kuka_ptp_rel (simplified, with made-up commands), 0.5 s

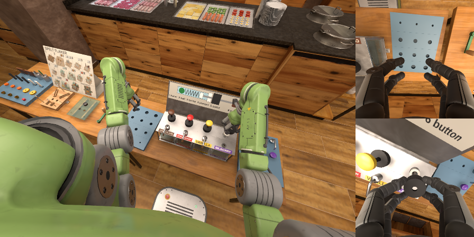R joints -7 -16 85 41 122 145 -165, 501 -149 226, -1 0 -100, 40 -92 0, 29, tips 19 -22 146, 18 23 146, -18 22 145, -18 -22 146. L joints 28 -4 78 36 124 143 3, 486 415 230, 0 0 -100, 4 100 0, 44, tips 18 30 146, 18 -30 147, -18 -30 147, -18 30 147. Torso joints 782. Base. Camera 100 21 836, 52 16 -84, 28 -96 0

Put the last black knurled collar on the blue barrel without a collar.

R: PTP_REL {A1 -0.32, A2 1.25, A3 -3.27, A4 -1.14, A5 4.80, A6 -6.39, A7 5.11}
R: GRIP(13.6)
R: SET_thumb({thumb_x 0.1, thumb_y -0.2, thumb_z 0.0})
R: SET_index({index_x 0.0, index_y 0.3, index_z 0.0})
R: SET_middle({middle_x 0.0, middle_y -0.6, middle_z 0.1})
R: SET_ring({ring_x 0.0, ring_y -0.1, ring_z 0.0})
L: PTP_REL {A1 0.03, A2 -0.11, A3 -0.10, A4 0.16, A5 0.11, A6 -0.13, A7 0.08}
SET_torso({t1 1.0})
